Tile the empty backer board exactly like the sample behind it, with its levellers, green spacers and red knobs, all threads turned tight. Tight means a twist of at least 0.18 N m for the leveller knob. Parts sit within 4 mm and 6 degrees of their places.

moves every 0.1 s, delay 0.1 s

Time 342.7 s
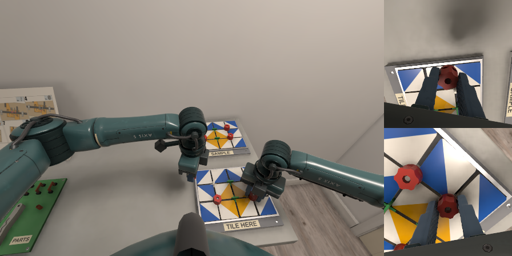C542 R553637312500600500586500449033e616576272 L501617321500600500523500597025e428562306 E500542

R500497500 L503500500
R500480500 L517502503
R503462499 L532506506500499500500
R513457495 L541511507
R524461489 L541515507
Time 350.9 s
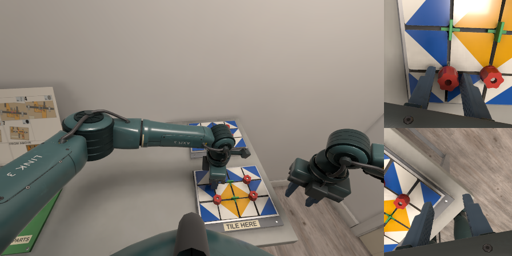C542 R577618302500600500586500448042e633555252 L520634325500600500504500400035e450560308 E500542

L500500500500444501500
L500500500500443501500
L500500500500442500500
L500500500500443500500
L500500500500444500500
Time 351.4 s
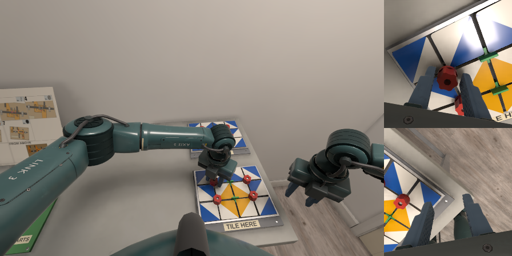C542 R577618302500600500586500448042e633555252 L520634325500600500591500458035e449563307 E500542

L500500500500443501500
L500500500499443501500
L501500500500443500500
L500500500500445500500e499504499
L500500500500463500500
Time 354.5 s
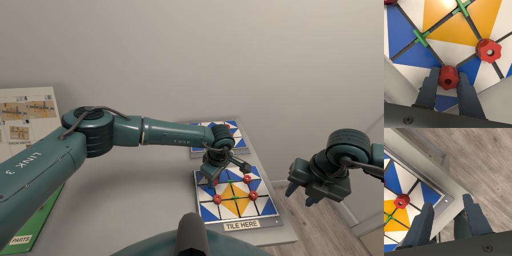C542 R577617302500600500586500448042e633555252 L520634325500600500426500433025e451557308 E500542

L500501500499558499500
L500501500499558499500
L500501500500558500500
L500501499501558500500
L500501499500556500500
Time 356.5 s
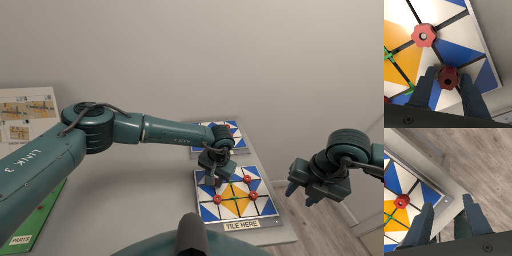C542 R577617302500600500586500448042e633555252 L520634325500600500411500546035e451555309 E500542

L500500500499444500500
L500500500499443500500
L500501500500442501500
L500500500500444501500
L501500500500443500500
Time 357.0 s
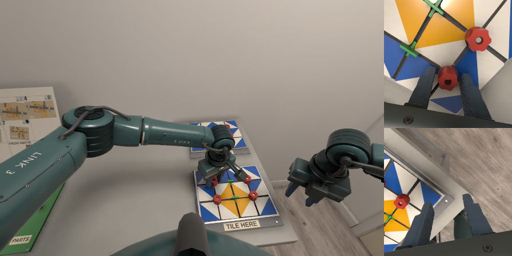C542 R577617302500600500586500448042e633555252 L520635325500600500418500443035e451557308 E500542

L500500500500443500500
L499500500500443500500
L500500500500444500500
L500500500500443500500
L500500500499442501500
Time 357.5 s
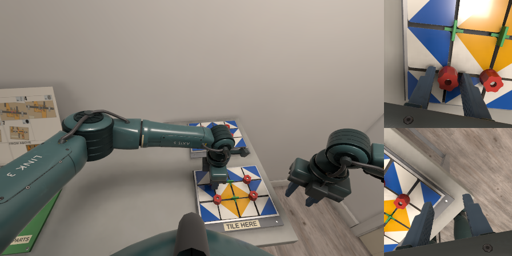C542 R577617302500600500586500448042e633555252 L520634325500600500512500401035e450560308 E500542

L500500500499443501500
L500500500500442500500
L500500500500443500500
L500500500500444501500
L500500500500443501500
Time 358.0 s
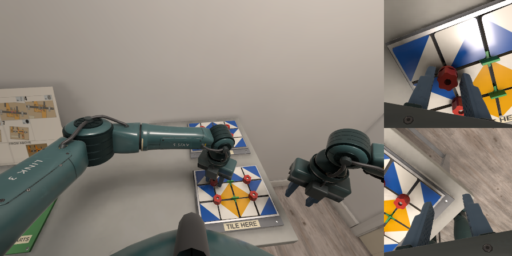C542 R577617302500600500586500448042e633555252 L520634325500600499594499465035e449563307 E500542

L500500500500442500500
L500501500500444500500
L500500500500444501500
L500500500500445501500
L500500500500463500500
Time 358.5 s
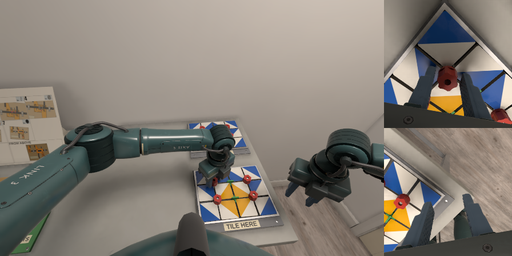C542 R577617302500600500586500448042e633555252 L520634325500600500574500567035e449567306 E500542

L500500500500486500500
hold
hold
L500500500500500500465
hold
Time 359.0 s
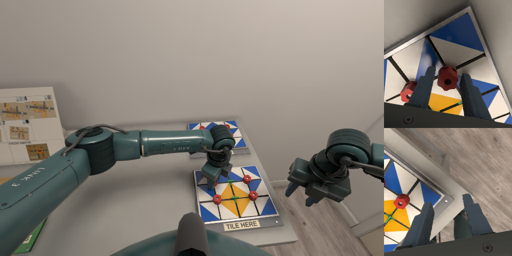C542 R577617302500600500586500448042e633555252 L520635325500600500557500582035e449568305 E500542

hold
hold
L500500500500502500500
L500500500500520500500
L500500500500542500500
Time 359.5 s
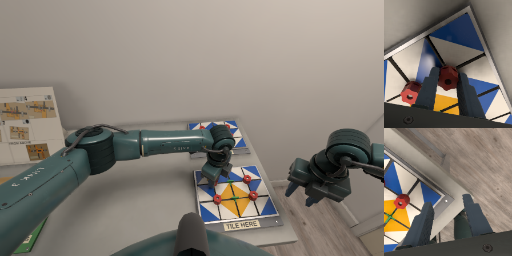C542 R577617302500600500586500448042e633555252 L520635325500600500561500579026e449568305 E500542

L500500500500553499500
L500500500500557499500
L500500500500558500500
L501500500500557500500
L500500500500557499500
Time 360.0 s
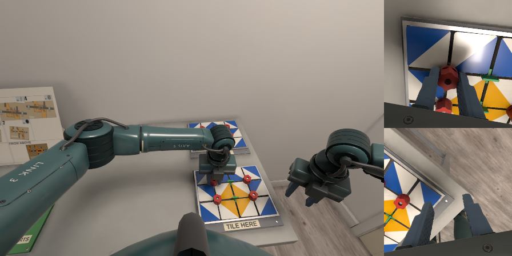C542 R577617302500600500586500448042e633555252 L520635325500600499599500489026e449565307 E500542

L500500500500558499500
L500500500501557499500
L501500500501557499500
L501500500500556500500
L501500500500557500500
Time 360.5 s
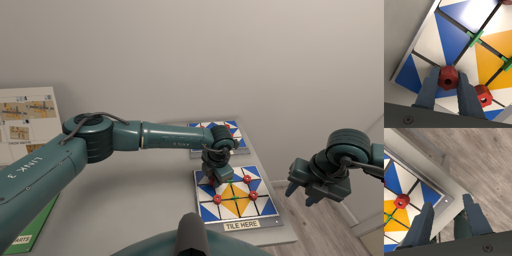C542 R577617302500600500586500448042e633555252 L520635325500600500536500407026e450561308 E500542

L500501500500558499500
L500501500500557499500
L500500500500557500500
L501500500500557500500
L501501500500556499500
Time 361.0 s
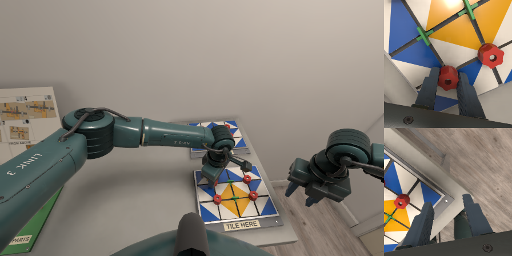C542 R577617302500600500586500448042e633555252 L520635325500600500434500425026e451558308 E500542

L500501500500557499500
L500500500500558500500
L500500500500557500500
L501501500500557500500
L500501500500556499500
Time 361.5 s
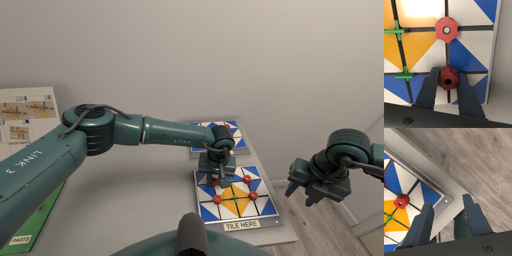C542 R577617302500600500586500448042e633555252 L520635325500600500403500524026e451556309 E500542

L500500500500557499500
L500500500500555500500
L500500500500537500500
L500500500500515500500
hold
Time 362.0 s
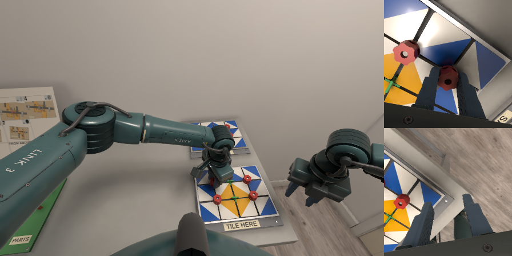C542 R577617302500600500586500448042e633555252 L520635325500600499456501590026e452555309 E500542

hold
L500500500500500500510
hold
hold
hold
L500500500500491500500
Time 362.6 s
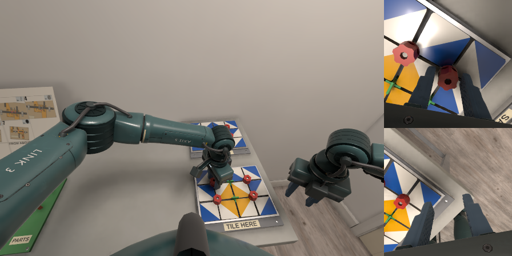C542 R577617302500600500586500448042e633555252 L520635325500600500457500590036e452555309 E500542

L500500500500468500500
L500500500500450500500
L500501500500444500500
L500500500500443500500
L500500500500443500500
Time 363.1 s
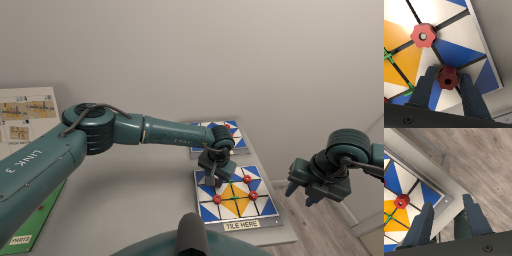C542 R577617302500600500586500448042e633555252 L520635325500600500411500546036e451556309 E500542

L500500500500443500500
L500500500499443501500
L500500500499444501500
L501500500500443500500
L500500500500443500500
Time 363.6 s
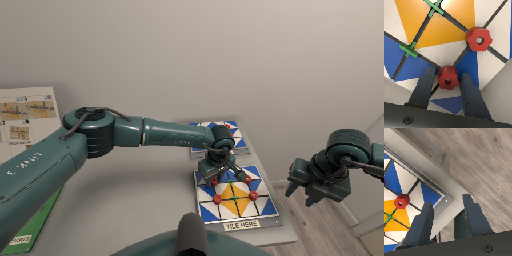C542 R577617302500600500586500448042e633555252 L520635325500600499425500434036e451559308 E500542

L500500500500444500500
L500500500500443501500
L500500500500443501500
L500500500500443500500
L500500500500443500500
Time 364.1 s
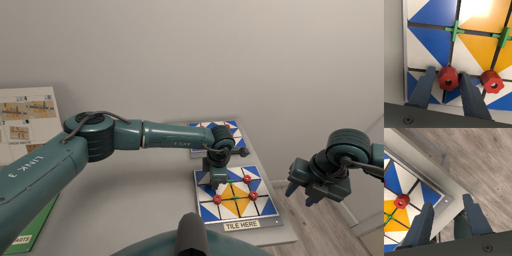C542 R577617302500600500586500448042e633555252 L520635325500600499513499401036e450561308 E500542

L500500500500443500500
L500500500500443501500e500502499
L500500500500443501500
L500500500500444500500
L499500500500443500500
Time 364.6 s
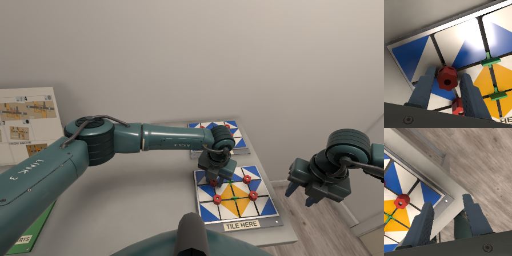C542 R577618302500600500586500448042e633555252 L520635325500600500594500466036e450563307 E500542

L500500500500442500500
L501500500500443500500
L500500500499443501500
L500500500499452501500
L500501499500475500500
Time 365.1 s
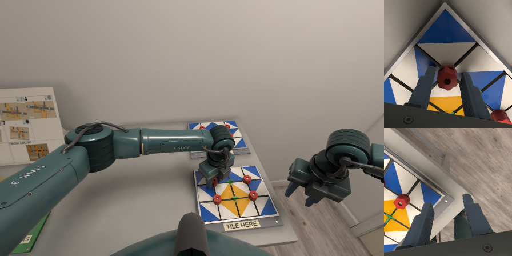C542 R577618302500600500586500448042e633555252 L520635325500600500573500568036e449567306 E500542

L500500500
hold
hold
L500500500500500500464
hold
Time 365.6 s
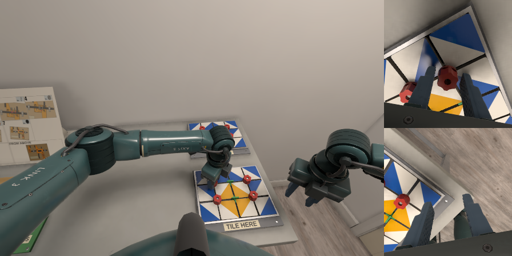C542 R577618302500600500586500448042e633555252 L520635325500600500557500582036e449568305 E500542

hold
hold
L500500500500509500500
L500500500500531500500
L500501500500550500500
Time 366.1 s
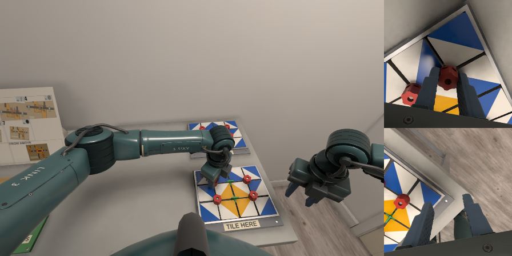C542 R577618302500600500586500448042e633555252 L520635325500600500566500575026e449568305 E500542

L500501500500556500500
L500501500501556499500
L500500500501557499500
L500500501500558500500
L501501501500557500500
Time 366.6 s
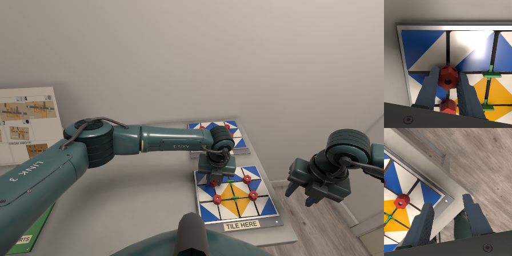C542 R577618302500600500586500448042e633555252 L520635325500600500598500478026e449564307 E500542

L501501500500557499500
L500500500500557499500
L501501500500557499500
L501501500500557499500
L501501500500557499500
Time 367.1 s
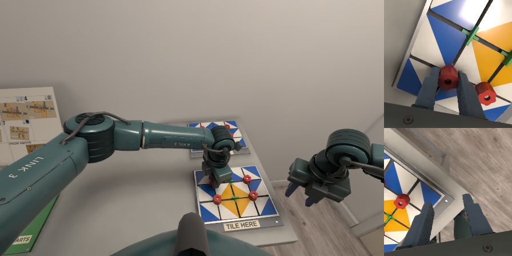C542 R577618302500600500586500448042e633555252 L520636325500600499515499401026e451560308 E500542

L501501500500557499500
L501501500500557499500
L501501500500557499500
L501501500500558499500
L501501500500557499500
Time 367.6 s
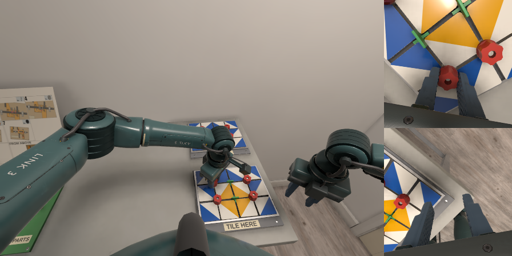C542 R577618302500600500586500448042e633555252 L520636325500600500426500433026e451558308 E500542

L500501500500557499500
L500501499500557500500
L500501499500556500500
L500501500500557500500
L500501500500557500500
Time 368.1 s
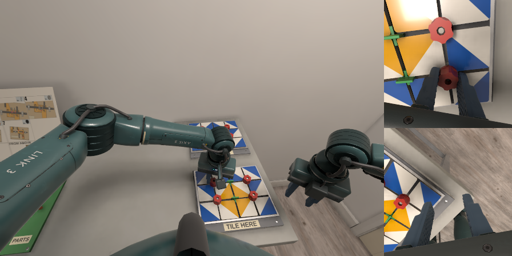C542 R577618302500600500586500448042e633555252 L520636325500600500406500534026e451556309 E500542

L500501500500557500500
L500501500500547500500
L500501500500526500500
hold
hold
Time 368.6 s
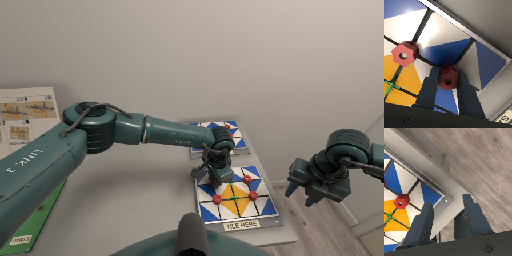C542 R577618302500600500586500448042e633555252 L520636325500600500457500590026e452555309 E500542

L500500500500500500510
hold
hold
hold
L500500500500498500500
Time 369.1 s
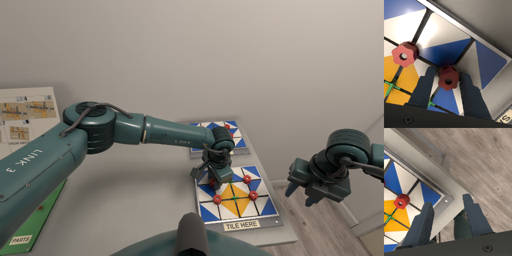C542 R577618302500600500586500448042e633555252 L520636325500600500457500590036e452555309 E500542

L500500500499480500500
L500500500499457500500
L500500500500446501500
L500500500500443501500
L500500500500443500500
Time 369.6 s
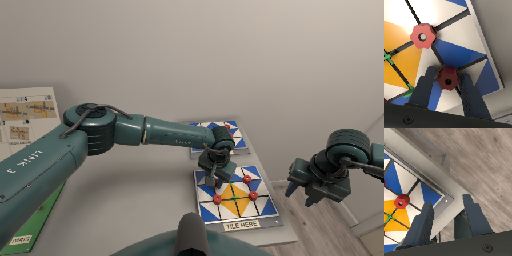C542 R577618302500600500586500448042e633555252 L520636325500600499411500546036e452556309 E500542

L500500500500444500500
L500500500500442500500
L500500500500442500500
L500500500500443500500
L500500500500443501500
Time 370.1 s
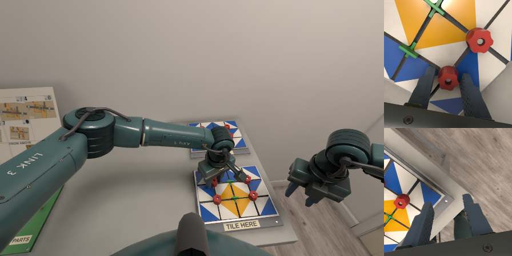C542 R577618302500600500586500448042e633555252 L520636325500600500418500442036e451558308 E500542

L500500500500443501500
L500500500500444500500
L500500500500444500500
L500500500500443500500
L500501500500443500500
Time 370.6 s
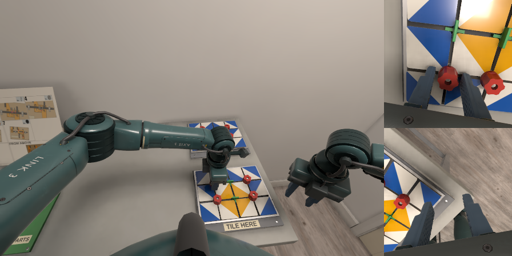C542 R577618302500600500586500448042e633555252 L520636325500600500513500401036e450561308 E500542

L500500500500443500500
L500500500500444500500
L500500500500443501500
L500500500500442501500e500503499
L500500500500443500500
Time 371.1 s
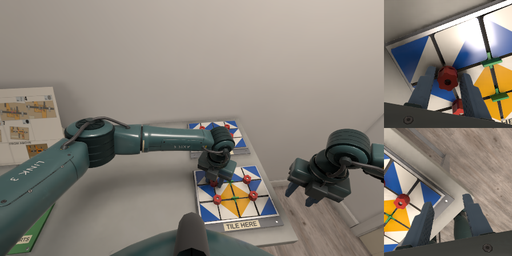C542 R577618302500600500586500448042e633555252 L520636325500600500594500466036e450564307 E500542

L500500500500443500500
L500500500499443500500
L500500500500443500500
L499500500500444501500
L500500500500463500500
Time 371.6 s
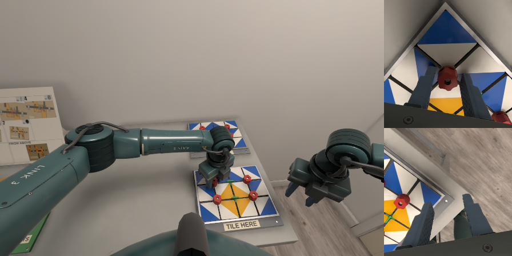C542 R577617302500600500586500448042e633555252 L520636325500600500574500568036e449567306 E500542

L500500500500486500500
L500500500
hold
L501500500500500500464
hold
L500500500
